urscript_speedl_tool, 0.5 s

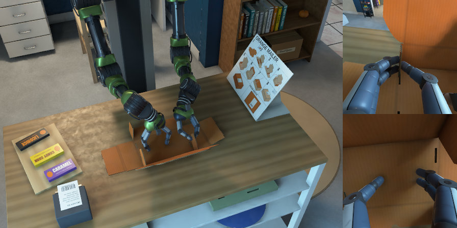R -85 1220 1067, 5 98 -20, -94 -2 -34, 69, tips 0 -44 145, 12 42 147, -12 43 146. L 67 1185 1074, 30 44 -84, -94 0 -34, 0, tips 0 7 144, 12 -7 146, -12 -7 146. Base. Camera 1241, -1 70 72, 100 2 0

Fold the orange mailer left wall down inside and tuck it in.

speedl(in_tool([0.022, -0.002, -0.051, -0.11, 0.15, -0.21]), a=5) # right
rq_move(131) # right
set_thumb([0.000, 0.009, 0.000]) # right
set_index([0.000, -0.009, 0.000]) # right
set_middle([0.000, 0.008, 0.000]) # right
speedl(in_tool([-0.001, 0.001, 0.002, 0.00, 0.00, 0.00]), a=5) # left
rq_move(255) # left
set_thumb([0.000, 0.000, 0.000]) # left
set_index([0.000, 0.000, 0.000]) # left
set_middle([0.000, 0.000, 0.000]) # left
set_base([0.000, 0.000, 0.000])
